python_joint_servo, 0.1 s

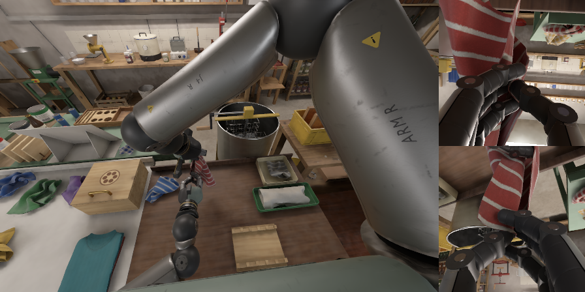R joints 129 -12 -117 106 -71 5 131, 510 39 353, 52 -20 -83, 33 94 -2, 0, tips 0 -7 145, 23 -5 144, 0 10 150, -23 -6 144. L joints -2 20 -63 123 67 -32 -101, 488 68 208, 94 -5 -33, 6 100 1, 0, tips 0 8 146, 23 5 144, 0 -8 149, -23 4 144. Torso joints 851. Base. Camera 134 -8 779, 68 -8 -73, -11 -99 0
right.servo_j([2.259, -0.212, -2.034, 1.847, -1.248, 0.084, 2.295])
right.gripper.move(0.000)
right.move_thumb(0.000, -0.007, 0.145)
right.move_index(0.023, -0.005, 0.144)
right.move_middle(0.000, 0.010, 0.150)
right.move_ring(-0.023, -0.006, 0.144)
left.servo_j([-0.033, 0.357, -1.099, 2.152, 1.167, -0.560, -1.769])
left.gripper.move(0.000)
left.move_thumb(0.000, 0.008, 0.146)
left.move_index(0.023, 0.005, 0.144)
left.move_middle(0.000, -0.008, 0.149)
left.move_ring(-0.023, 0.004, 0.144)
torso.move(0.851)
base.move(0.000, 0.000, 0.000)

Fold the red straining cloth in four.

right.servo_j([2.262, -0.176, -2.036, 1.877, -1.220, 0.078, 2.206])
right.move_thumb(0.000, 0.004, 0.140)
right.move_middle(0.000, -0.005, 0.144)
right.move_ring(-0.023, -0.005, 0.144)
left.servo_j([-0.022, 0.424, -1.088, 2.203, 1.115, -0.638, -1.768])
left.move_thumb(0.000, -0.005, 0.140)
left.move_middle(0.000, 0.005, 0.144)
left.move_ring(-0.023, 0.005, 0.144)
